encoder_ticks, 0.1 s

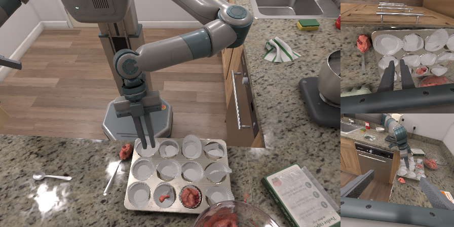R joints 61 32 -33 94 -68 83 -45, 616 -70 319, -11 89 -44, 99 14 4, 128. L joints 77 49 -82 112 -125 88 -107, 665 297 104, 41 16 -90, -19 98 9, 15. Torso joints 796. Camera 984 425 693, -60 -9 -80, -9 99 -5
2738,2417,1667,3119,1272,2998,1531,128,2921,2603,1116,3324,625,3054,825,15,796

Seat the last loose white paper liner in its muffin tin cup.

2738,2416,1667,3117,1271,2998,1530,128,2881,2643,1117,3479,522,3043,940,15,796
